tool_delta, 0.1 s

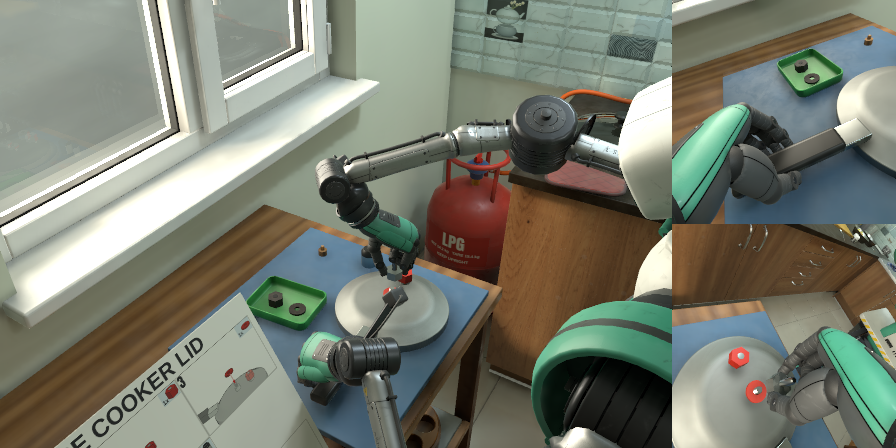R 85 700 887, 0 100 1, 100 0 4, 11, tips 16 29 124, 16 64 125, 7 45 63, -10 43 56, -22 42 51. L -15 774 725, 19 91 37, 84 4 -54, 26, tips 15 -25 124, 22 -66 126, 4 -66 125, -12 -65 122, -28 -63 109. Base. Camera 819, -1 56 83, 100 3 0

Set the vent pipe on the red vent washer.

R502499505500499505489t502520494i503481493m500500500r500500500l501499500 L500500500500500500485t502469489i499517495m500506498r501502500l500502500 B500500500
